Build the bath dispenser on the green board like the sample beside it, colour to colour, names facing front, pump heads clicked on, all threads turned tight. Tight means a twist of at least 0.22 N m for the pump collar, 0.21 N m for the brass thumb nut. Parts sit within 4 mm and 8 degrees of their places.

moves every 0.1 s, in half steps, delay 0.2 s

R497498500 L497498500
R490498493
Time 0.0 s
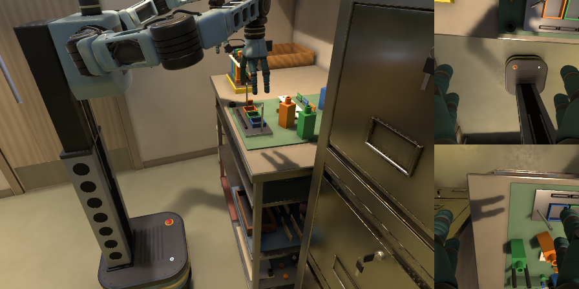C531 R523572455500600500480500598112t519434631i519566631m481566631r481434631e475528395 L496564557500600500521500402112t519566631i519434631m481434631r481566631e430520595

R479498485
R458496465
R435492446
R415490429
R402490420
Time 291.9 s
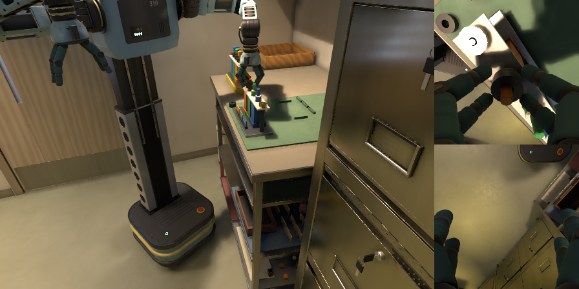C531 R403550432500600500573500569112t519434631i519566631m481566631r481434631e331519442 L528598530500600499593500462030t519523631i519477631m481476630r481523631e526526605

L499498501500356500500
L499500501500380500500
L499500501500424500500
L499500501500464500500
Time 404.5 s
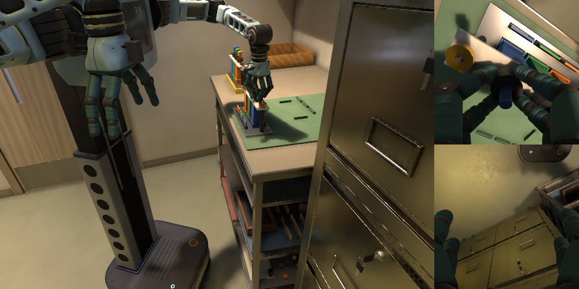C531 R455550361500600500531500595112t519434631i519566631m481566631r481434631e386519336 L533599499500600500436500577016t519515631i519483631m481485630r481515631e492527561

L497500500500368500500t499503500i500498500m500497500r500504500
L499500501499360499500r500501500
L499500501499358499500t500498500r500499500
L499498501500358500500
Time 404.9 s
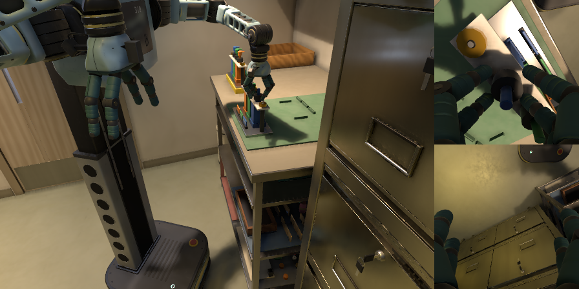C531 R454550361500600500531500595112t519434631i519566631m481566631r481434631e386519336 L532599499500600501408500539032t518525631i519477631m481477630r481524631e492527561

L499498501500358500500
L497498500500358500500e503498497
L499500501500358500500
L499500501500358500500
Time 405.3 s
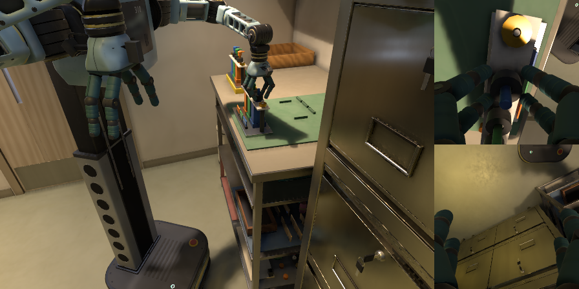C531 R454550361500600500531500595112t519434631i519566631m481566631r481434631e386519336 L533599499500600500408500460030t518523631i519477631m481477630r481524631e492528561

L499500501500358500500
L497498500501358499500
L497498500501358499500
L497498500500358500500
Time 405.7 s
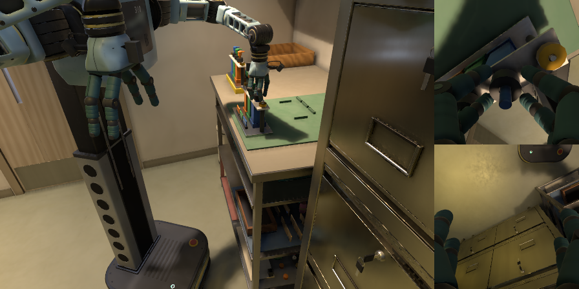C531 R454550361500600500531500595112t519434631i519566631m481566631r481434631e386519336 L533599499499600500466500406030t518523631i519477631m481477630r481524631e492528561

L499500501500358500500e501500499
L497500503500358500500
L499500501500358500500
L499500501500358500500
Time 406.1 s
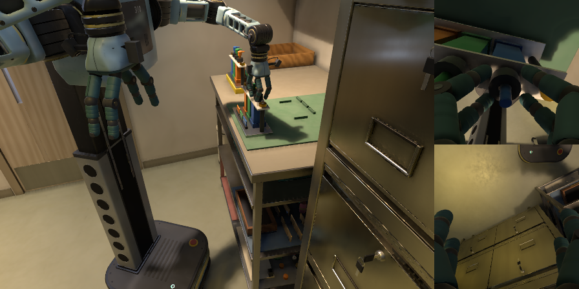C531 R454550361500600500531500595112t519434631i519566631m481566631r481434631e386519336 L533599499500600500544500410030t518523631i519477631m481477630r481524631e491529562

L497498500500358500500
L497498500500358500500
L497498500500358500500e501500499
L499500501500358500500
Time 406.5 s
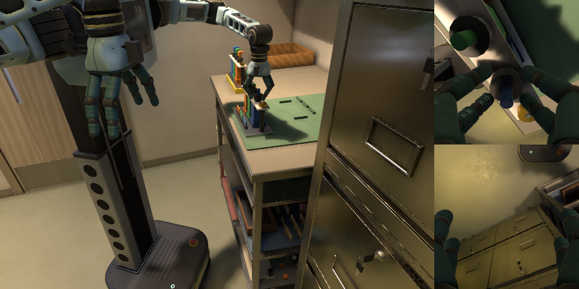C531 R454550361500600500531500595112t519434631i519566631m481566631r481434631e386519336 L533599499500600500596500470030t518523631i519477631m481477630r481524631e491529562

L499500501500358500500
L499500501500358500500
L497500500500358500500
L497498500500382500500
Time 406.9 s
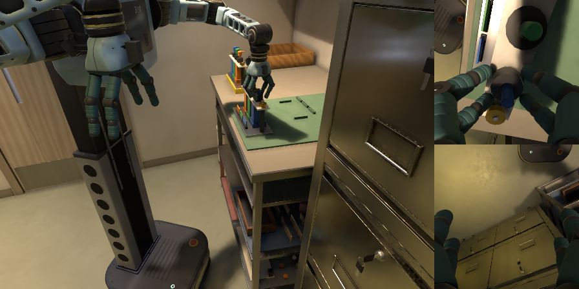C531 R454550361500600500531500595112t519434631i519566631m481566631r481434631e386519336 L533599499500600500587500549030t518523631i519477631m481477630r481524631e491529562

L497498500500426500500
L499498501500466500500
hold
hold
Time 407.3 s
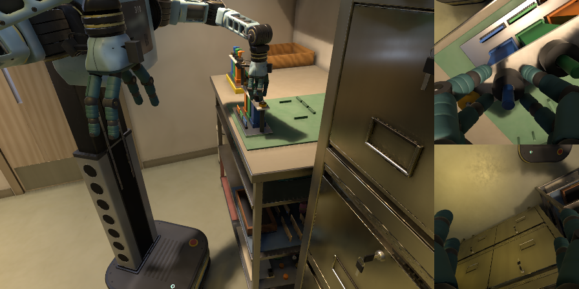C531 R454550361500600500531500595112t519434631i519566631m481566631r481434631e386519336 L532599499500600500536500593030t518523631i519477631m481477630r481524631e491530562

hold
Lt500495500i500505500m500504500r500495500
Lt500499500i500503500m500502500r500498500
Lt500493498i500512497m500511497r500489497
L499500501500508500500t500496500i500505500m500503500r500496500
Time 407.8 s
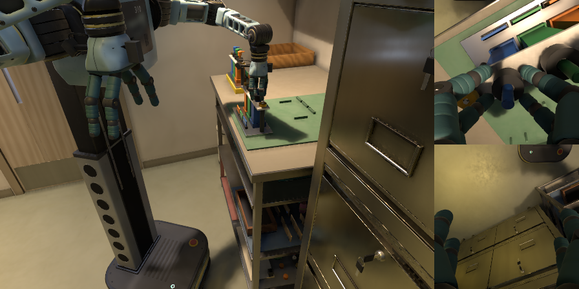C531 R454550361500600500531500595112t519434631i519566631m481566631r481434631e386519336 L533599499500600500532500595026t518521631i519478631m481479630r481522631e491530562

L499500501500542500500m500503501
L497500500500582500500t500503501i500497501m500501502r500503501e501490501
L497500500500612500500m500499502
L499500501500626500500t500494498i500510497m500508497r500491497
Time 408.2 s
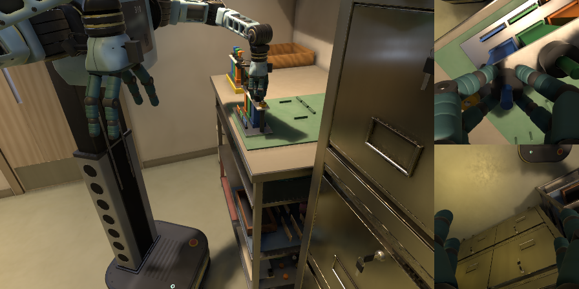C531 R454550361500600500531500595112t519434631i519566631m481566631r481434631e386519336 L533599499500600500543500590017t519517631i519483631m481483630r481518631e491530562

L499498501500630500500t500485495i500521492m500518492r500479492
L499498501500632500500t500481492i500527487m500525487r500473487
L497498500500632500500t500484493m500522489r500477489
L497498500500632500500
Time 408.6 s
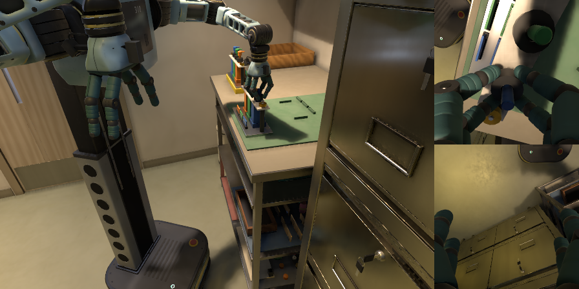C531 R455550361500600500531500595112t519434631i519566631m481566631r481434631e386519336 L533600499500600500591500541012t519514630i519487630m481487630r481514629e491529562

L497496500500630500500t499487494
L497496500500630500500
L497496500499630499500e503494497
L497496500499632499500
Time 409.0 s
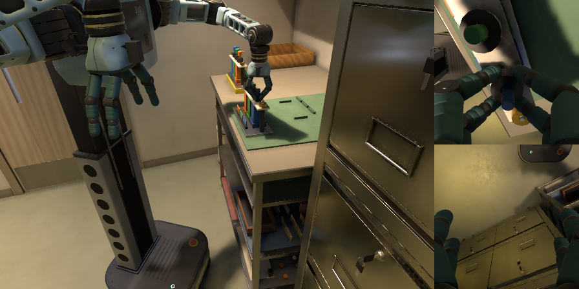C531 R455550361500600500531500595112t519434631i519566631m481566631r481434631e386519336 L532600499500600500595501468010t519513629i519487630m481488629r481513629e491529562

L497496500499632499500
L499496499500628500500
L499496499500608500500
L499496499500586500500
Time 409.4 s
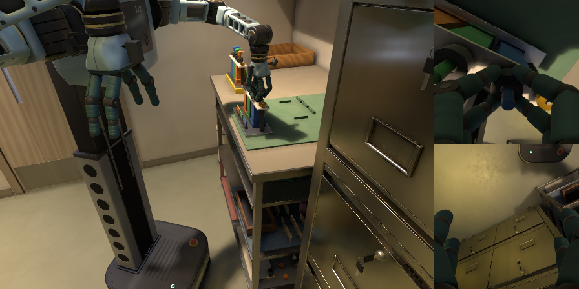C531 R455550361500600500531500595112t519434631i519566631m481566631r481434631e386518336 L532600499500600500548500412010t519513629i519487630m481488629r481513629e491529562

L497496500500568500500
L497496500500560500500
L497496500500558500500t499489496i500519491m500516492r500483492
L499496499500558500500t499492497i500515493m500512494r500487494
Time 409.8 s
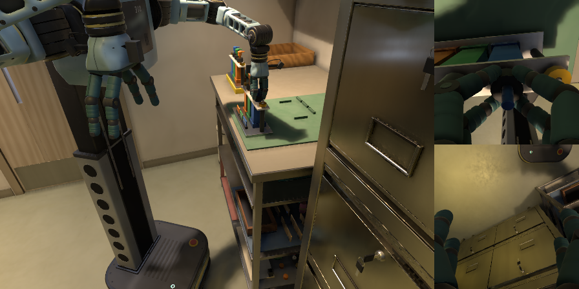C531 R455550361500600500531500595112t519434631i519566631m481566631r481434631e386518336 L533600499500600500500500400010t519513629i519487630m481488629r481513629e492529561

L497496500499558499500
L497496500499558499500e501494499
L497496500500558500500
L499496499500558500500
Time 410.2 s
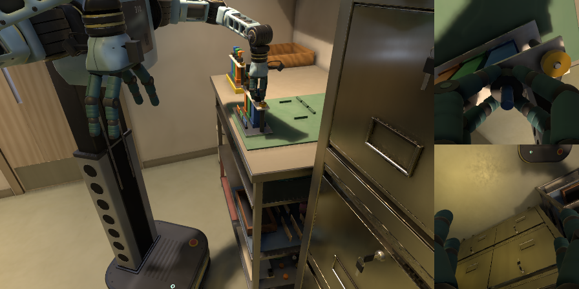C531 R455550361500600500531500595112t519434631i519566631m481566631r481434631e386518336 L533600499500600500467500406011t519514629i519487630m481487629r481513629e492529561

L499496499500558500500
L497496500500558500500t500491496i500517492m500514493r500485493
L497496500500558500500t500489496i500519491m500517492r500483492
L497496500500558500500t500491497i500516493m500513494r500486494
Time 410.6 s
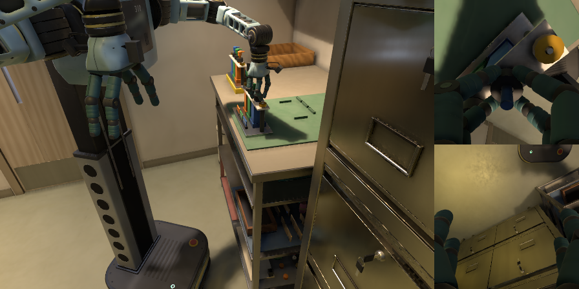C531 R455550361500600500531500595112t519434631i519566631m481566631r481434631e386518336 L533600499500600500438500421011t519514629i519487630m481487629r481513629e492528561

L497496500500556500500
L497496500500556500500t499492497
L497496500500556500500
L497496500500558500500
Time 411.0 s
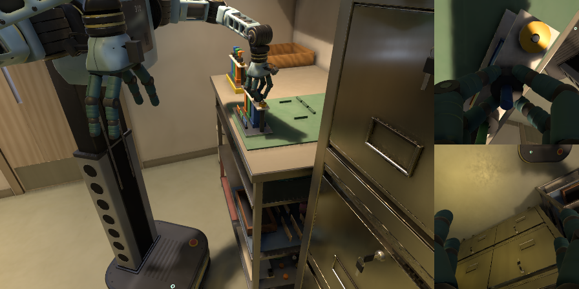C531 R455550361500600500531500595112t519434631i519566631m481566631r481434631e386518336 L533600499500600500416500446010t519513630i519487630m481488629r481513629e492528561

L497496500500558500500
L497496500500558500500
L497496500500558500500
L497496500500558500500t499491496i500517492m500514493r500485493e503490500
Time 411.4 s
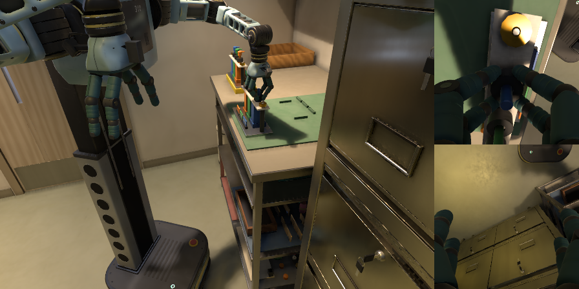C531 R455550361500600500531500595112t519434631i519566631m481566631r481434631e386518336 L533600499500600500402500480011t519513630i519487630m481488629r481513629e492528562

L497496500500558500500t499489495i500520491m500517492r500482492
L497496500500556500500t499487494i500522489m500519490r500480490
L499494499500546500500i500523488m500520490r500479489
L496494499500536500500m500519490
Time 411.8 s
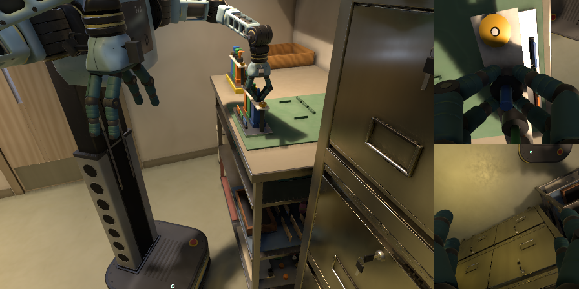C531 R455550361500600500531500595112t519434631i519566631m481566631r481434631e386519336 L533600499500600500400500508010t519513629i519487630m481489629r481513629e492527561

L497498500500488500500
hold
hold
hold
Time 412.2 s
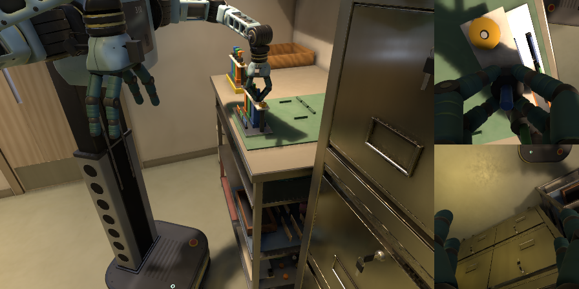C531 R455550361500600500531500595112t519434631i519566631m481566631r481434631e386519336 L533600499500600500401500516009t520512629i519487630m481490629r481512629e492527562

hold
L497498500500514500500t499493497i500515493m500511494r500487494
L497498500500524500500m500511495r500487495
L497498500500524500500
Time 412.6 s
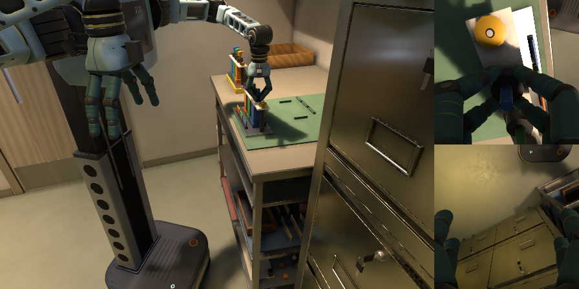C531 R455550361500600500531500595112t519434631i519566631m481566631r481434631e386519336 L533600499500600500401500513009t520512629i519487630m481489629r481512629e492527561

Lt498491496i500518492m500514493r500484493
Lt498489495i500521490m500516492r500481491
Lt498488494i500523488m500518490r500479489
hold
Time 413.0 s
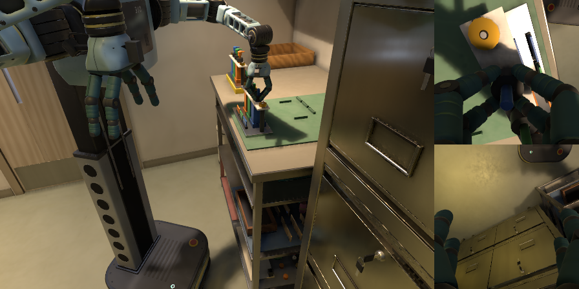C531 R455550361500600500531500595112t519434631i519566631m481566631r481434631e386519336 L533600499500600500403500524010t520512629i519486630m481490629r481513629e492527561

hold
Lt499490496i500520490m500515492r500482491
Lt498499499i500508496m500504498r500493497
Lt498509502i500494501m500490502r500507501
L497496500t498513503i500489502m500485503r500512502
L497486500t499513502i500488501m500484502r500513502
L497474500t499509501i500490501m500486502r500509502
L497454503500494500500t499503500i500496500m500495500r500504500
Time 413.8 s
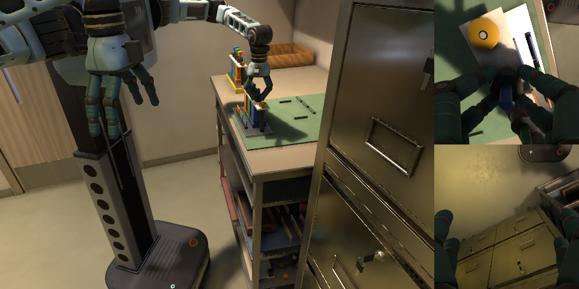C531 R454550361500600500531500595112t519434631i519566631m481566631r481434631e386519336 L533600499500600500403500524025t519521631i519480631m481481630r481519630e492527561

L499440507500484500500m500499500
L499438518500462500500t500498500i500501500m500502500
L501450531500440500500
L501470542500416500500
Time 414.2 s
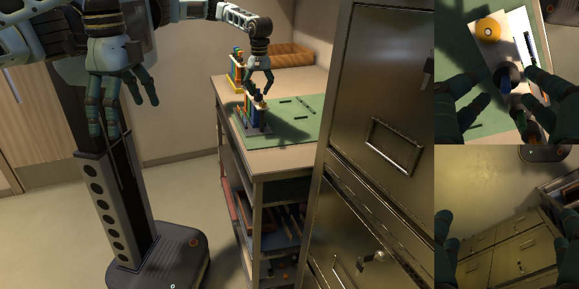C531 R455550361500600500531500595112t519434631i519566631m481566631r481434631e386519336 L533593500500600500402500520036t518526631i519474631m481473631r481525631e491526562

L502486549501398499500
L501496554501388499500
L502500555501384499500
L501500557500382500500
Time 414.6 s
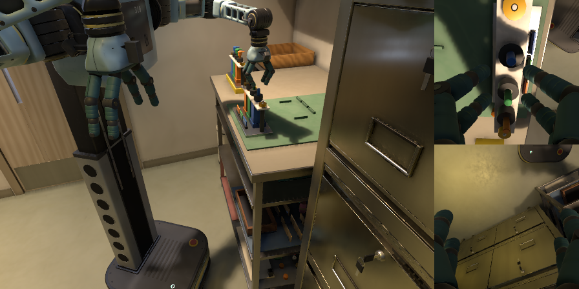C531 R454550361500600500531500595112t519434631i519566631m481566631r481434631e386519336 L533588506500600500404500473034t519525631i519475631m481475631r481525631e487524566

L501500557500382500500
L501500557500382500500
L502500555500382500500
L502500555500382500500
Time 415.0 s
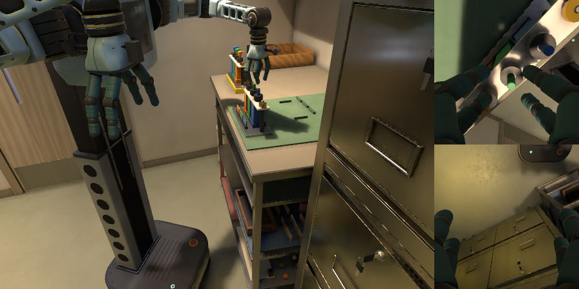C531 R454550361500600500531500595112t519434631i519566631m481566631r481434631e386519336 L533588515500600500442500419034t519525631i519475631m481475631r481525631e482524570

L502500555501382501500
L502500555503382500500
L501498557503382500500
L500498555501382499500
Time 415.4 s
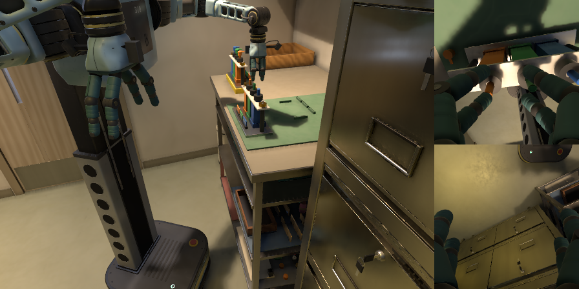C531 R454550361500600500531500595112t519434631i519566631m481566631r481434631e386519335 L534588524499600500506500400034t519525631i519475631m481475631r481525631e477523573

L500498555500382500500
L501500554500382500500
L501500554500384500500
L502500555501384499500
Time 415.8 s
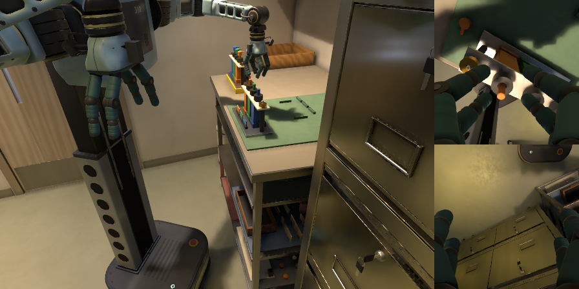C531 R454550361500600500531500595112t519434631i519566631m481566631r481434631e386519336 L535588534499600500567501426034t519525631i519475631m481475631r481525631e472522576

L502500555501384499500
L501504554500382500500
L501512551500382500500
L499520547501382501500
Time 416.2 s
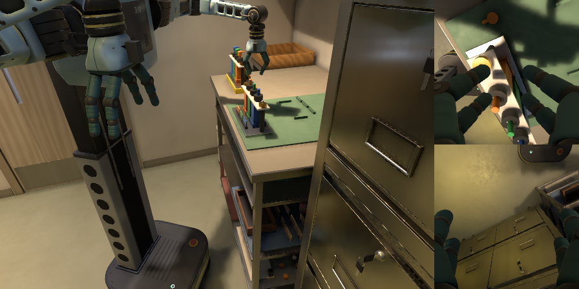C531 R455550361500600500531500595112t519434631i519566631m481566631r481434631e386519335 L535588543500600500599500483034t519525631i519475631m481475631r481525631e469521577

Re500498500 L501528542501382501500e492508503
L499534538500382500500
L501536537501382499500
L501538537501382499500
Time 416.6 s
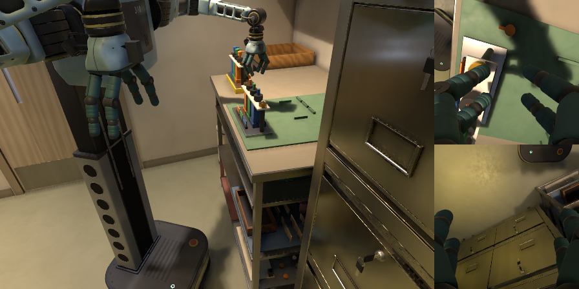C531 R454550361500600500531500595112t519434631i519566631m481566631r481434631e386519336 L536592550499600499587501549034t519525631i519475631m481475631r481525631e466521578

L499538538500382500500
L499538538500382500500
L501540537500384500500
L501544534501392499500
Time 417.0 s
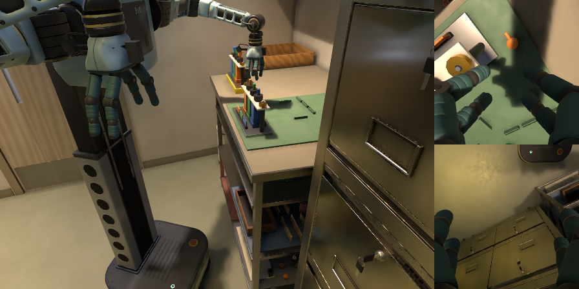C531 R455550361500600500531500595112t519434631i519566631m481566631r481434631e386518336 L536598556500600499538501593034t519525631i519475631m481475631r481525631e466522578

L499550530501406499500
L499562521501430499500
L497572514500454500500
L497578506
